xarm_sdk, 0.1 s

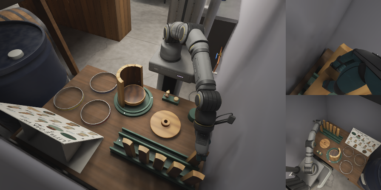R 624 312 982, -12 26 -96, 99 0 -13, 14, tips 13 26 104, 20 53 105, 5 52 105. Base. Camera 892 181 1557, -57 -25 -78, -42 91 2
arm.set_servo_cartesian([624.2, 311.6, 981.9, -172.4, -14.8, 88.0])
arm.set_gripper_position(145)
arm.move_thumb(12.7, 26.3, 104.2)
arm.move_index(20.1, 52.9, 105.2)
arm.move_middle(5.2, 52.5, 105.0)
base.move(0.0, 0.0, 0.0)

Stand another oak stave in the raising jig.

arm.set_servo_cartesian([624.2, 311.4, 983.0, -172.4, -14.8, 88.0])
arm.set_gripper_position(4)
arm.move_thumb(15.6, 50.2, 93.7)
arm.move_index(18.0, 39.9, 100.3)
arm.move_middle(4.3, 41.0, 99.5)
